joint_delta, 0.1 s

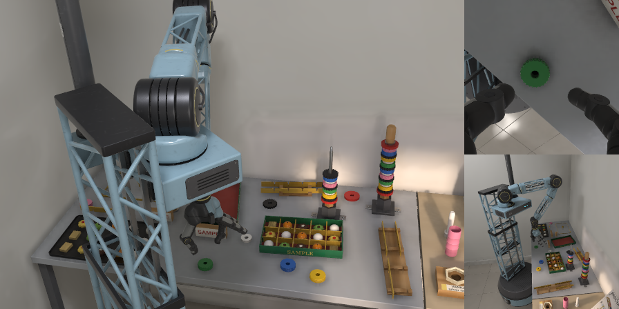R joints -53 78 -2 140 -3 -38 57, 217 195 853, 0 0 -100, 100 -3 0, 62, tips 0 -44 176, 30 125 157, 0 42 178, -30 125 157. Torso joints 819. Base. Camera -409 -1048 2009, 44 74 -51, 84 -54 -6

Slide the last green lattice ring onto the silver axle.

R495512506497508490501501t500500500i500499500m500500500r500501499 T499 B500500500
